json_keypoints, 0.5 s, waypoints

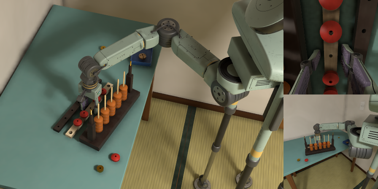R 733 -208 761, 0 0 -100, 76 -65 0, 46. Base. Camera 886 1045 2300, -19 -63 -75, -98 21 7
{"arm": {"points": [732.7, -208.1, 881.1, 707.6, -187.0, 761.1, 757.6, -229.6, 761.1]}, "base": [0.0, 0.0, 0.000]}

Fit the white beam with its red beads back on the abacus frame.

{"arm": {"points": [732.7, -208.2, 881.0, 719.5, -197.0, 761.0, 745.9, -219.5, 761.0]}}
